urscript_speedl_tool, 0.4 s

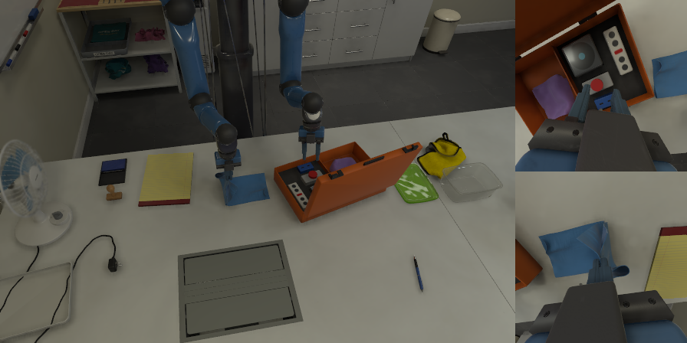R -119 1064 950, -3 100 0, -98 -3 -20, 2. L 208 1009 1004, 5 95 -30, -98 11 19, 40. Base. Camera 1182, 0 74 67, 100 0 0

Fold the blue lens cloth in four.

speedl(in_tool([-0.006, -0.107, 0.011, -0.13, 0.02, -0.02]), a=5) # right
rq_move(255) # right
speedl(in_tool([-0.007, -0.019, 0.001, 0.00, 0.01, -0.21]), a=5) # left
rq_move(146) # left
set_base([0.000, 0.000, 0.000])
